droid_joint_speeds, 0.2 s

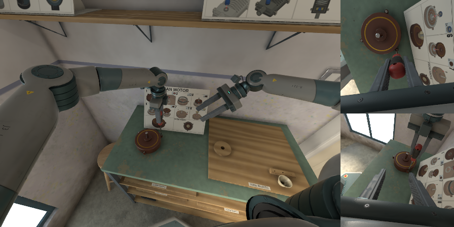R joints 87 80 -97 114 -48 51 -66, 512 -298 1150, 13 77 -62, 99 -17 0, 60. L joints 94 -3 -108 72 -81 75 -49, 630 -118 1051, 1 1 -100, 85 -53 0, 33. Torso joints 860. Base. Camera 135 -28 1588, 68 -21 -71, -29 -96 0

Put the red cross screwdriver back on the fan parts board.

[0.00, 0.00, 0.00, 0.00, 0.00, 0.00, 0.00, 0.53, 0.03, 0.12, 0.17, 0.07, 0.15, -0.01, -0.06, 0.82, 0.000, 0.000, 0.000, 0.00]
